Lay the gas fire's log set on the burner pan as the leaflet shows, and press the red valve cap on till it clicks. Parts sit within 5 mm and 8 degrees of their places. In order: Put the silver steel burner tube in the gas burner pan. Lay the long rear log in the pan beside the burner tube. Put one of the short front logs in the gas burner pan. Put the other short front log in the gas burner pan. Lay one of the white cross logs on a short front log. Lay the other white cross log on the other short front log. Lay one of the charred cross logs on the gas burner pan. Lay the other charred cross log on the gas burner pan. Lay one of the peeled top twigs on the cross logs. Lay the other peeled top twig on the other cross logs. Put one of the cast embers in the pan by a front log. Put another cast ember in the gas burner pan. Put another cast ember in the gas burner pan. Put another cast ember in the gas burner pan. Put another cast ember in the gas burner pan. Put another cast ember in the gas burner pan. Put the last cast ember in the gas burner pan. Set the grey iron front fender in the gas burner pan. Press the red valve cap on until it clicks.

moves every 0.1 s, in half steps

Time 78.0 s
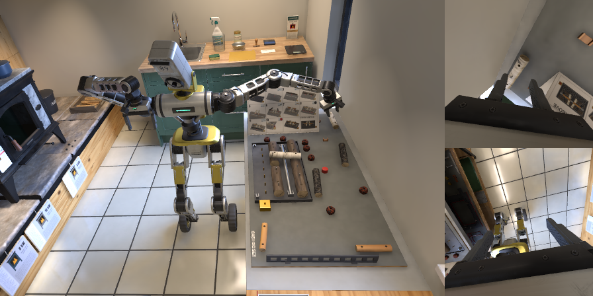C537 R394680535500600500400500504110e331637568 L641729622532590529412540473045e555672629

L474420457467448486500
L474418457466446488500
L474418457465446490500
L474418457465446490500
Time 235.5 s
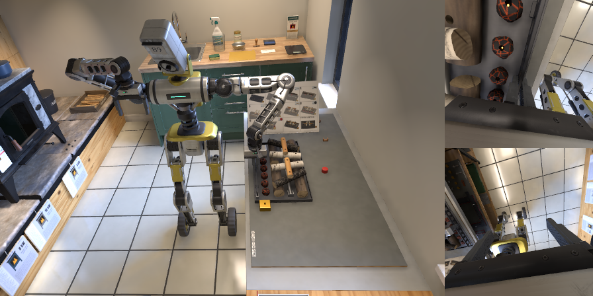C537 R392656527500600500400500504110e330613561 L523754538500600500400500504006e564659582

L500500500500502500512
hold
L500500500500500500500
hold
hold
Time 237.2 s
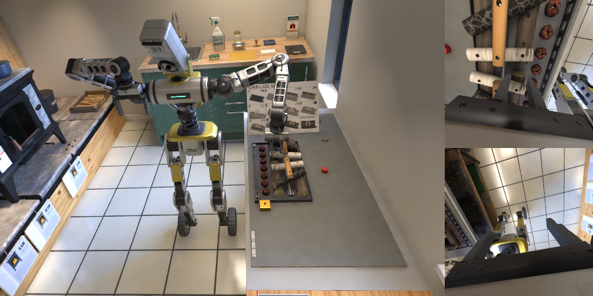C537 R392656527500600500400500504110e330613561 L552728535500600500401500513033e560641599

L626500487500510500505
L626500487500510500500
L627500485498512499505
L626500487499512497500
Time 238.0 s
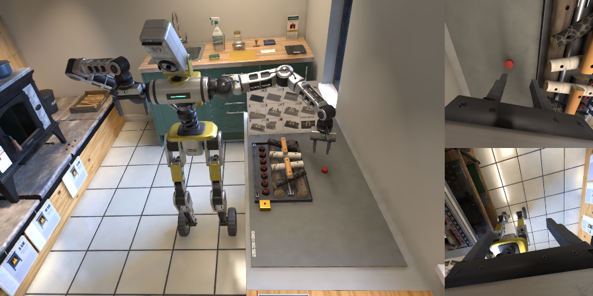C537 R392656527500600500400500504110e330613561 L603728530499600500404499528048e564652589

L557546492
L530564497
L511568501499502497500
L500552500
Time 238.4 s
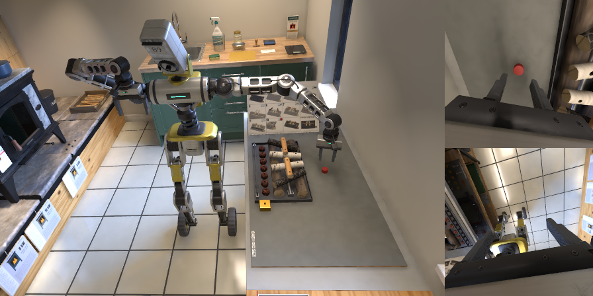C537 R392656527500600500400500504110e330613561 L608741530500600500405500530048e564660581

L498532499
L498514499
hold
hold
hold
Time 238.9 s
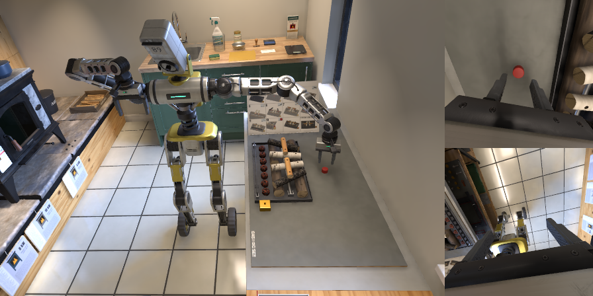C537 R392656527500600500400500504110e330613561 L608744530500600500404500530048e564662580

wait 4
L501500498
hold
hold
hold
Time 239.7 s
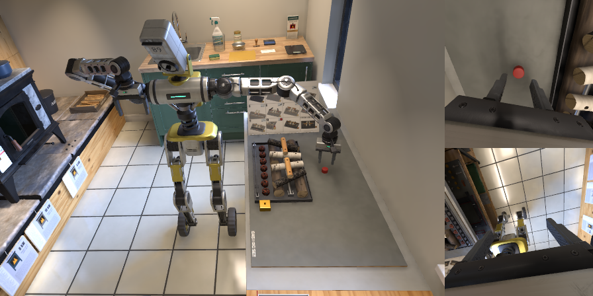C537 R392656527500600500400500504110e330613561 L608744529500600500405500530048e564662580

L500516500
L500534500
L500552500
L500558500
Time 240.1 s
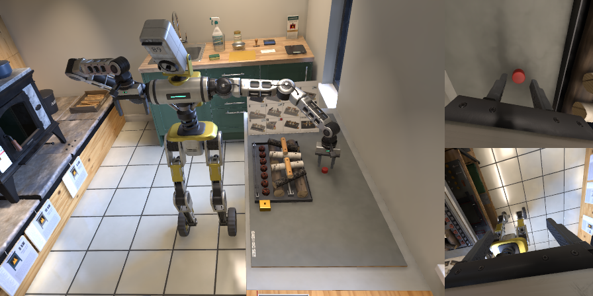C537 R392656527500600500400500504110e330613561 L608752529500600500404500530048e564665578

L500548500
L502530501
L500514500
hold
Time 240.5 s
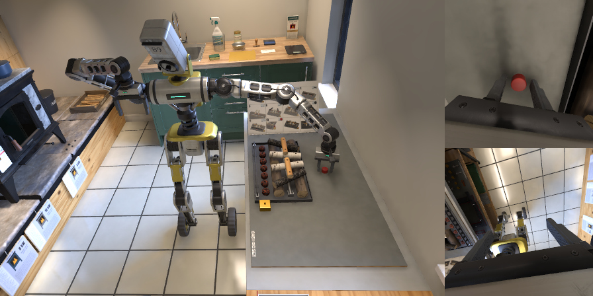C537 R392656527500600500400500504110e330613561 L608758529500600500404500530048e563669575

hold
hold
L500500500502500501460
L500500500500500500460
L500500500500500500469
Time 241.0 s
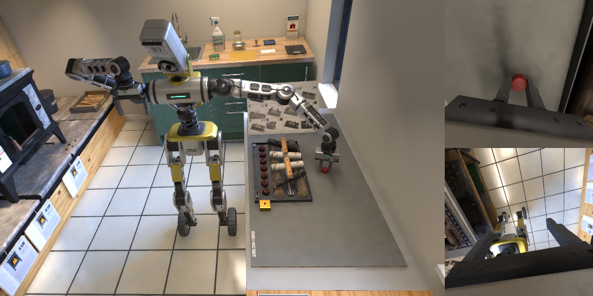C537 R392656527500600500400500504110e330613561 L608758529500600500405500530029e563670575

hold
hold
hold
L500486500
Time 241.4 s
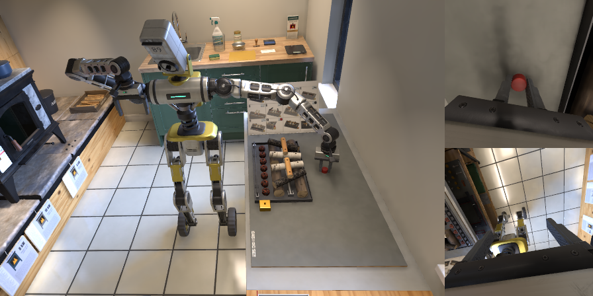C537 R392656527500600500400500504110e330613561 L608758530500600500404500530029e563670575

L500468500
L500436500
L496410498
L490392493
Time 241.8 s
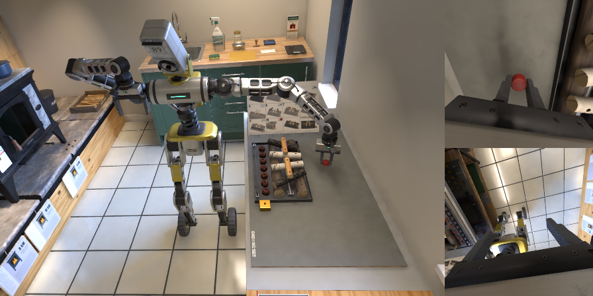C537 R392656527500600500400500504110e330613561 L608743529501600500404500530029e564663579

L478388485500502500500
L455400470502504501500
L431422454501506503500
L413454441499508502500
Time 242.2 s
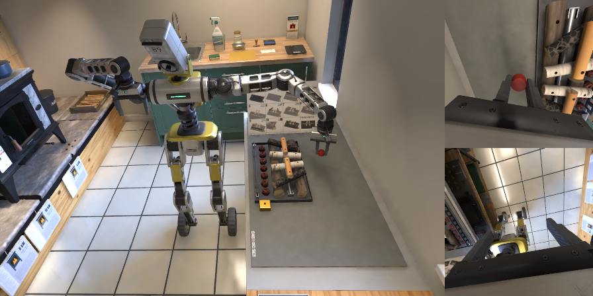C537 R392656527500600500400500504110e330613561 L597723522500600500406500533029e564656585

L403478434500510500500
L397494431500510500500
L397500431500510500500
L396500431499510502500
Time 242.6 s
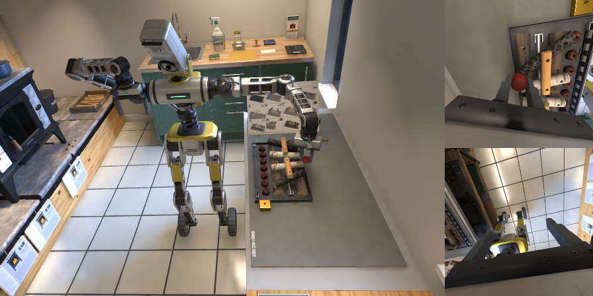C537 R392656527500600500400500504110e330613561 L578722509501600500408501539029e564660579

L396500431499510502500
L397502431500510500500e486540436
L398502430500510500500e479538428
L398500430499508502500e472536423
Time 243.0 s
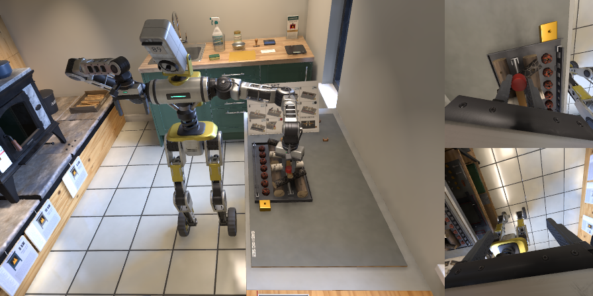C537 R392656527500600500400500504110e330613561 L553721492500600500411500546029e561669566

L397506431499508502500
L400520435500510500500
L409540439500510500500
L427566452500508500500
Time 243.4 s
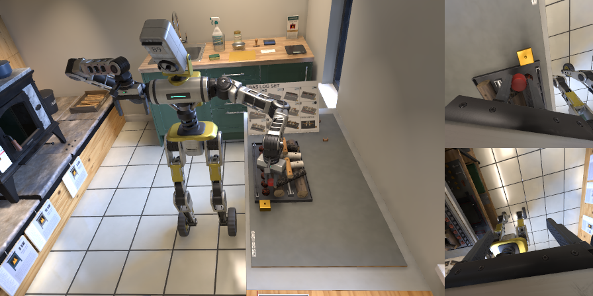C537 R392656527500600500400500504110e330613561 L533727478500600500415500552029e553677550

L450584465
L473584483
L488570492
L496548498
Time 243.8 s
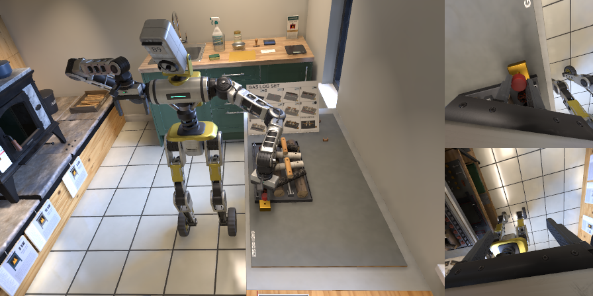C537 R392656527500600500400500504110e330613561 L528744475500600501415500553029e547684544

L500530500500502500500
L500512500
L500504500
L500500500
hold
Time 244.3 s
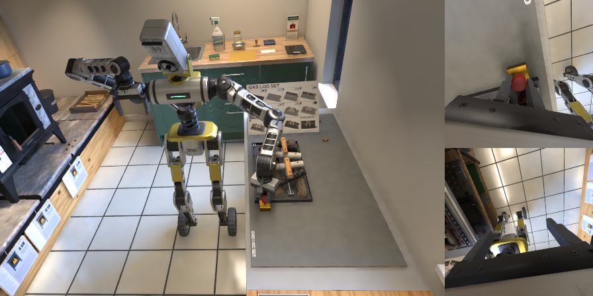C537 R392656527500600500400500504110e330613561 L528746475500600500415500553029e546686544

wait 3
L500506500
L499514502
L499520502
L500520500
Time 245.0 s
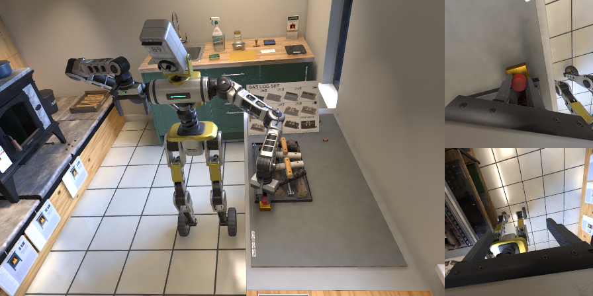C537 R392656527500600500400500504110e330613561 L528749475500600501415500553029e546687544

L498518499
L498514499
L498508499
hold
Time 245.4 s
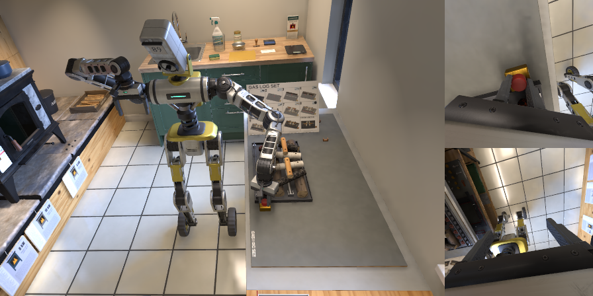C537 R392656527500600500400500504110e330613561 L528751475500600500415500553029e545688544

hold
L498508499
L498512499
L498516499
L498520499
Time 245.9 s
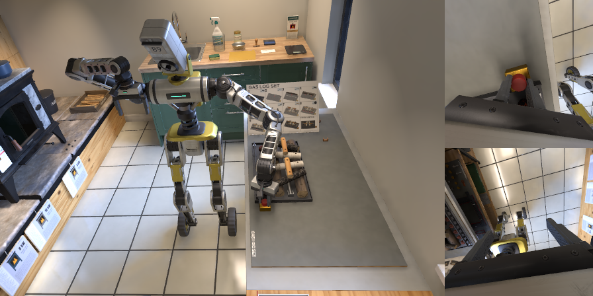C537 R392656527500600500400500504110e330613561 L528752475500600500415500553029e545688544

hold
L498518499500500500500
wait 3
L498510499
L498502499
L498498499
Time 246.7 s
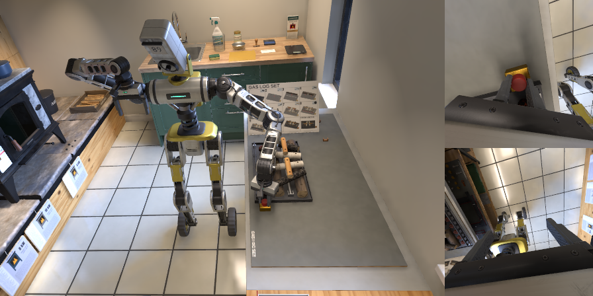C537 R392656527500600500400500504110e330613561 L528752475500600500415500553029e545688544

L498492499
hold
hold
hold
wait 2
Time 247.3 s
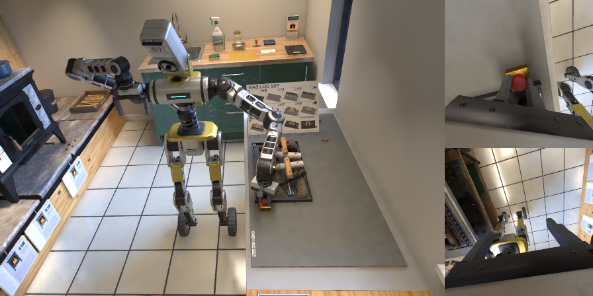C537 R392656527500600500400500504110e330613561 L528752475500600500415500553029e545688544

L498492499500500500513
hold
L499496502500500500500
hold
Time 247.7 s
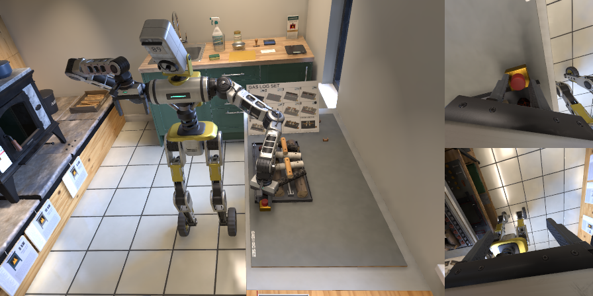C537 R392656527500600500400500504110e330613561 L528750475500600500415500553042e545687544

hold
hold
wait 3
L501502503
hold
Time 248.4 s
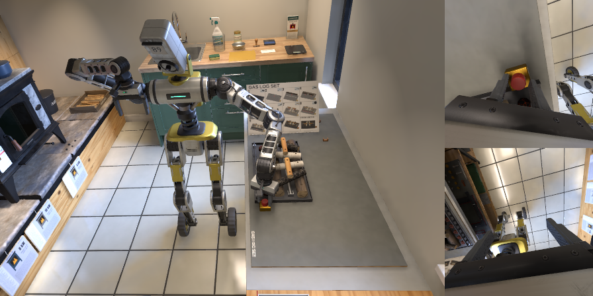C537 R392656527500600500400500504110e330613561 L528751475500600500415500553042e546687545

L500502500
hold
hold
L500484500e505488498
L498466504500500500507
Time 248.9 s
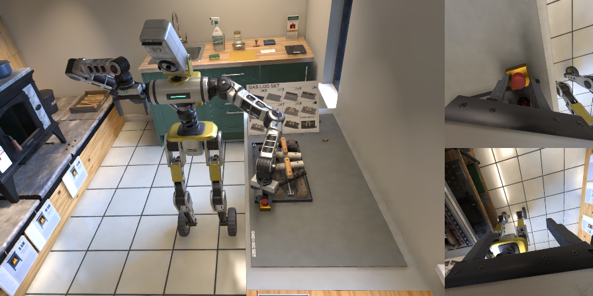C537 R392656527500600500400500504110e330613561 L528749475500600500415500553042e546687544

L495444520
L487430541500500500518
L480422561
L476424575500500500526
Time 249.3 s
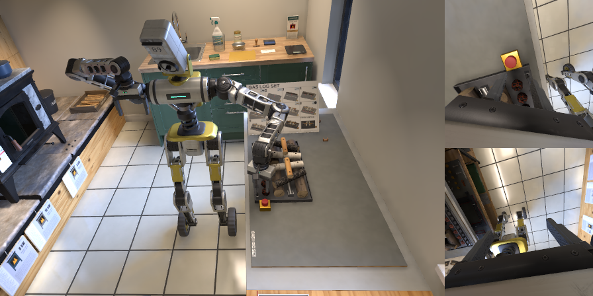C537 R392656527500600500400500504110e330613561 L524734485500600499415501553065e552681550

L477436571
L482448558
L486466538
L492480523
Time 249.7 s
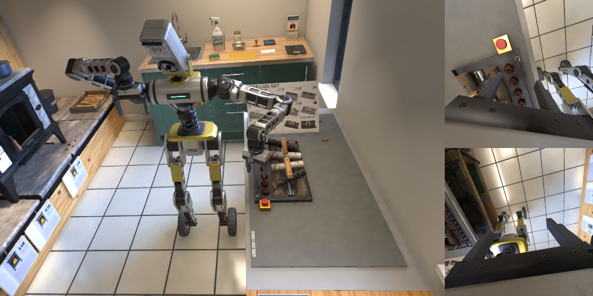C537 R392656527500600500400500504110e330613561 L521724496501600499415501553068e557675558

L495492511
L498496504502500501503
hold
L500500500
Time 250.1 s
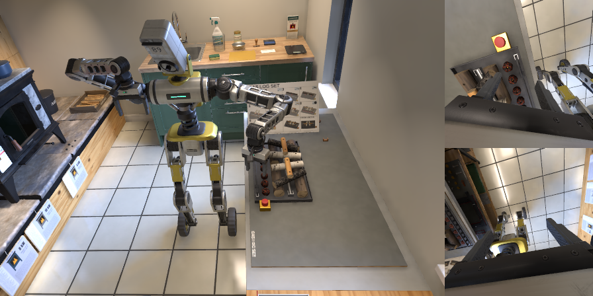C537 R392656527500600500400500504110e330613561 L521723496500600500415500553071e557675558

hold
hold
hold
hold
